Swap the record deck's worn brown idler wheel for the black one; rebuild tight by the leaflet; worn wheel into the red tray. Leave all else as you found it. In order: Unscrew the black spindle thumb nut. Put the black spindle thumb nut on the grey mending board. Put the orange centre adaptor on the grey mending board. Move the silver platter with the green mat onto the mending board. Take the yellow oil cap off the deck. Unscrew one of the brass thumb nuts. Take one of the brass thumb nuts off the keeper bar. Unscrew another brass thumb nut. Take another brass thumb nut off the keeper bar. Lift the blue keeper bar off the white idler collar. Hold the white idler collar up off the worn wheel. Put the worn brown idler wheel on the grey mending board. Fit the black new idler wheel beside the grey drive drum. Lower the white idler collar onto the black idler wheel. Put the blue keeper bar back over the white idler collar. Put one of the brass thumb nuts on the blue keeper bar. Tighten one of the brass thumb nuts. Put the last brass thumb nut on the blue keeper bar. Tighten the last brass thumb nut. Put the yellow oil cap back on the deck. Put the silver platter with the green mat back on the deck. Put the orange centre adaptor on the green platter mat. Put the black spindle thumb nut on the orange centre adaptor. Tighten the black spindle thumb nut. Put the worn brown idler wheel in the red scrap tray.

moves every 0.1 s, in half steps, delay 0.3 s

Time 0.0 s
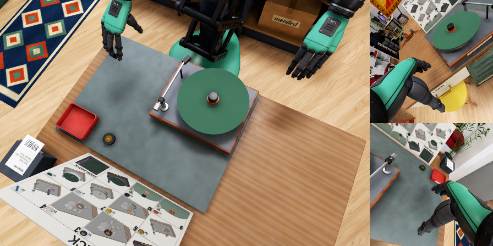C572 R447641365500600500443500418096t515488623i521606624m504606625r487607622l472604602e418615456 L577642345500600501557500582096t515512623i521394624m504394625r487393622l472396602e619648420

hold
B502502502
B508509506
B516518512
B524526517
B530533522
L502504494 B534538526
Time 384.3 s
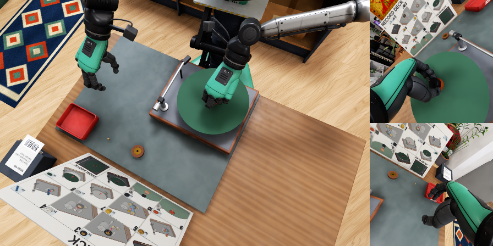C572 R434638332499600500438500422050t515515624i524579625m506579625r490540566l479539560e413599429 L513655322500600500560500580022t520475625i524436627m505439625r490457556l478458551e612584342

L498494508500540500500t494472491m501509496
L498494508502526502500
L496494508502512502500
hold
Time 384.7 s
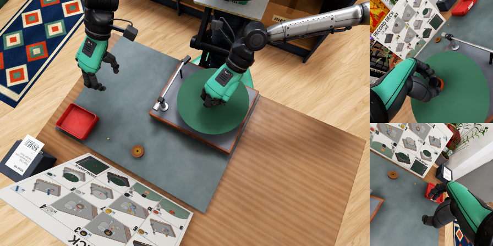C572 R434638332499600500438500422050t515515624i524579625m506579625r490540566l479539560e413599429 L513655322501600499577500564022t520474624i525436626m505439625r490457556l478458551e616586343

Lt493473490
Lt494479493i496517494m500506497
Lt498493498i499506498m500502499
Lt500501500i500499500m500499500
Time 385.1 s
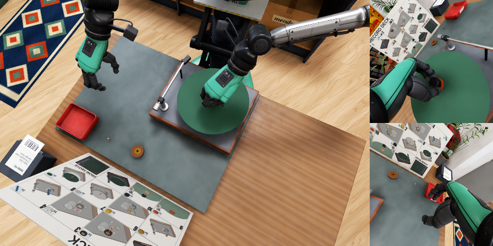C572 R434638332499600500438500422050t515515624i524579625m506579625r490540566l479539560e413599429 L513655322500600499580500560022t520474625i525436626m505439625r490457556l478458551e617587343

Li500499500
Lt500502500i500499500m501498500
Lt500502500i500498500m500498500
Lt499505499i500494499m501494499r500501501l500501501
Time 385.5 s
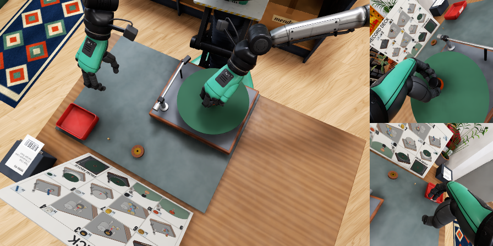C572 R434638332499600500438500422050t515515624i524579625m506579625r490540566l479539560e413599429 L513655322500600500580500560025t520476625i526435626m505438625r490457556l478458551e617587343

L498496504t497508500i499489499m501488499r500501502l501502504
Lt496506500m501486499r500502506l500501503
Lt497502500m501492500r500501504l501502505
Lt498500500i499499500m500499501r500503504l500500503
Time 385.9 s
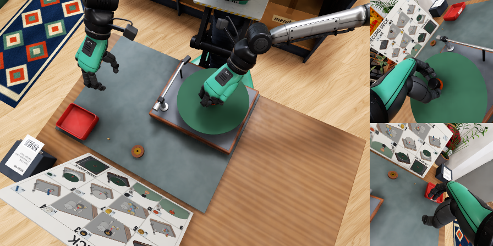C572 R434638332499600500437500422050t515515624i524579625m506579625r490540566l479539560e413599429 L513654323500600500580500559037t519481624i525428626m506430625r490458557l478459552e617587343

Lt499499500r500502503l500500503
R500500496 L500498502i499501500r500501503l500500502
R505502478500502500500 L500488502
R513506454500506500500 L500476502r500499503l501501502
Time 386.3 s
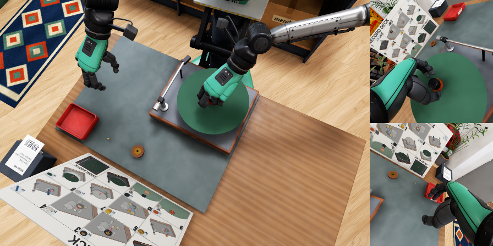C572 R434638332499600500438500422050t515515624i524579625m506579625r490540566l479539560e413599429 L513654323500600500580500559046t516483624i524423626m506423625r491460562l478460556e617587343

R520510425500508500500 L502468500r500499502
R523512405500510500500 L504462498t499500500
R525514395500512500500 L512448498500496500500e513482516
R527516391498514500500 L526438497500488500500e523480523
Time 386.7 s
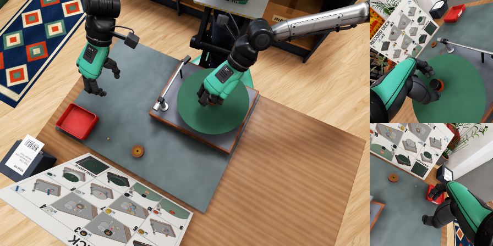C572 R436639324500600500435500424050t515515624i524579625m506579625r490540566l479539560e416599420 L513650323500600500580500560044t516483624i524424626m506423626r491460566l479461559e617586344

R527522391498512500500 L548444494500478500500
R527532395498512502500 L566458492502470500500
R527554409498510502500 L578470490502466500500
R526572427 L582474487502464498500
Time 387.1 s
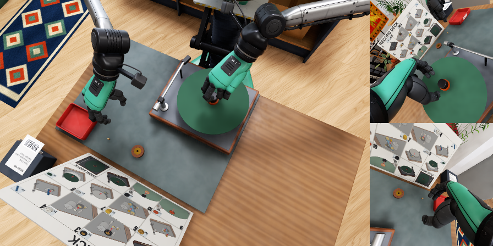C572 R441643301500600501429501430050t515515624i524579625m506579625r490540566l479539560e430600399 L518639322500600499575500566044t515483624i524424626m506424626r491460566l479461559e622583348

R519576453496504502500 L580476489502464498500
R511568474 L576476490500464498500
R508556486 L564480492500470498500
R506546490498500500500 L548486494500478498500
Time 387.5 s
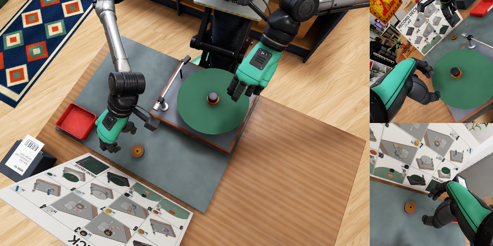C572 R446654287500600502425501433050t515515624i524579625m506579625r490540566l479539560e443604388 L532634319500600500559500581044t515483624i524424626m506424626r491460566l479461559e631587353

R504526494 L528492495500488498500
hold
hold
hold
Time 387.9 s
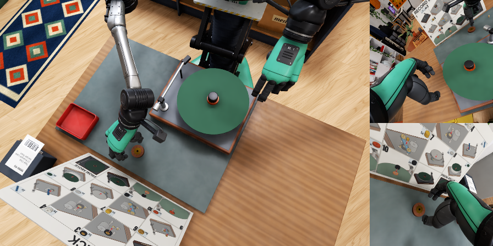C572 R447666284499600500425500434050t515515624i524579625m506579625r490540566l479539560e449611384 L545630318500600500542500591044t515483624i524424626m506424626r491460566l479461559e639593359

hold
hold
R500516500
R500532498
